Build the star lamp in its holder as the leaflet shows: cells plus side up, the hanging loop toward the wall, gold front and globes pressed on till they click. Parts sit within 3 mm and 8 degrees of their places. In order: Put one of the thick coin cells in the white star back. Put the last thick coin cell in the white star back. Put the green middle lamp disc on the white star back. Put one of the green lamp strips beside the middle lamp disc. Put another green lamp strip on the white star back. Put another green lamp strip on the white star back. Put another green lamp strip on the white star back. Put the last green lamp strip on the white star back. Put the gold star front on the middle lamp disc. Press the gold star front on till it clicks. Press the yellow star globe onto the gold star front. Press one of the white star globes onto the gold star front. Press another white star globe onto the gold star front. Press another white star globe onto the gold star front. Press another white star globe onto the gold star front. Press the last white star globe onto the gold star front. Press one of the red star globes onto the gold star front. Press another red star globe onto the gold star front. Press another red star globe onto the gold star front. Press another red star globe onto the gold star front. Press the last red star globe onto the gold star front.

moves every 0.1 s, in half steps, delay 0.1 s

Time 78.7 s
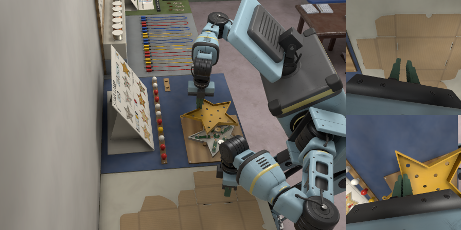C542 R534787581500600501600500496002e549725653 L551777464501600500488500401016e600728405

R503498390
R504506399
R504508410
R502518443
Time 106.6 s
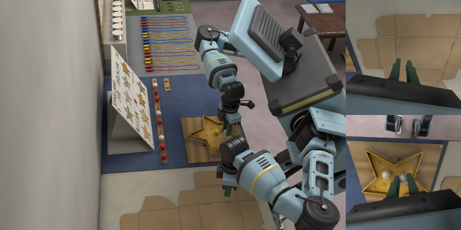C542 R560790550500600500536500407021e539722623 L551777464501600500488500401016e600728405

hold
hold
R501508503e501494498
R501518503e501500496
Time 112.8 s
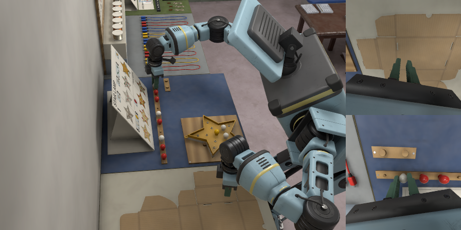C542 R483799640500600500535500406021e556732664 L551777464501600500488500401016e600728405

R500472500
R502444497
R516426480
R533424459
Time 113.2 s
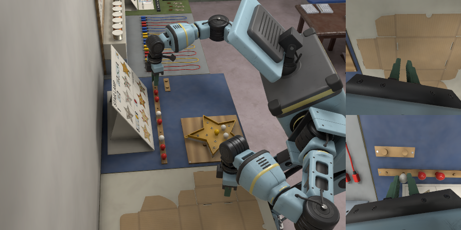C542 R484791639499600500535500406021e557728665 L551777464501600500488500401016e600728405

R549448439e514468515
R562478424
R569498417
R569500414
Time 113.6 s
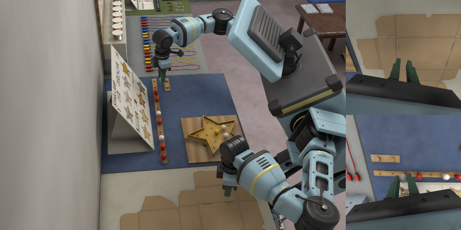C542 R495782626499600500535501406021e560724668 L551777464501600500488500401016e600728405

R570502412
R570502412e492492490
R572502413e487490484
R572502413e483488479
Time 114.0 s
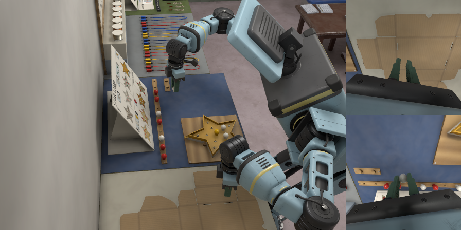C542 R511782607499600500535501406021e559722666 L551777464500600500488500401016e600728405

R569502414
R569500414
R569500414
R571502415
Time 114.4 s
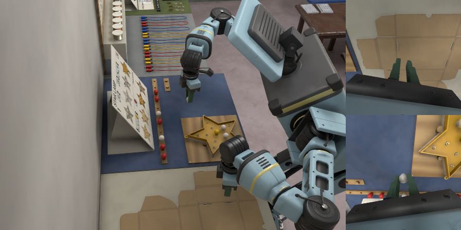C542 R526782589499600500535501406021e554721659 L551777464501600500488500401016e600728405

R572502413e465488445
R569504414e463488433
R562516424501498498500e465496435
R550530437
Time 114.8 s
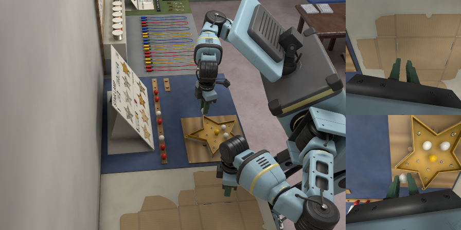C542 R541783571499600500535501406021e546719645 L551777464501600500488500401016e600728405

R529536464498500499500
R511534488
R501522498
R500508500
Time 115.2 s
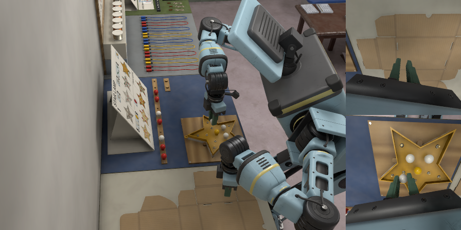C542 R547790565500600500536500407021e544723641 L551777464500600500488500401016e600728405

hold
hold
R500508500
R500518500
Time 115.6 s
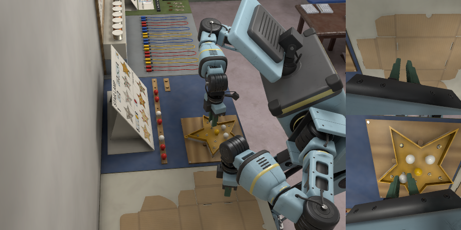C542 R547791565500600500536500407021e544723641 L551777464500600500488500401016e600728405

R500520500
R498514499
R498512499
R500514500
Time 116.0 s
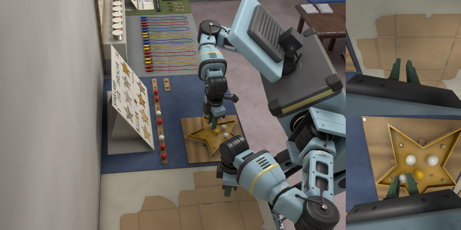C542 R547794564500600500536500407021e543725640 L551777464500600500488500401016e600728405

R500516500
R502520501
R500520500
hold
R501510503
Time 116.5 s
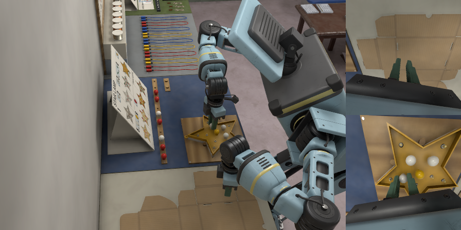C542 R547795564499600500536500407021e543725640 L551777464500600500488500401016e600728405

R502502501
hold
R502500501
hold
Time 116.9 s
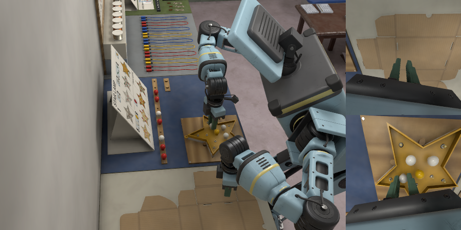C542 R547794564500600500536500407021e543726640 L551777464501600500488500401016e600728405

hold
R500500500501500498510
R500500500501500498508
hold
hold
